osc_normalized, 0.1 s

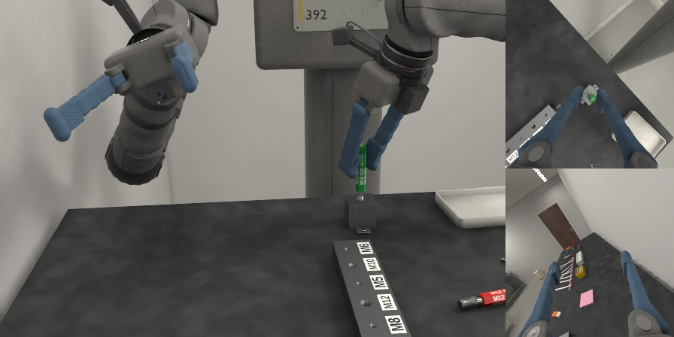R 637 -241 271, 100 0 -7, -3 -94 -34, 124. L 349 8 100, -29 -29 -91, -71 71 0, 28. Camera 1231 -57 421, -93 -9 -35, -8 100 -4

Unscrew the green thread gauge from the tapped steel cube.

[0.000, 0.000, 0.000, 0.000, 0.000, 0.000, -1.00, 0.000, 0.000, -0.004, 0.002, 0.000, -0.016, 0.55]
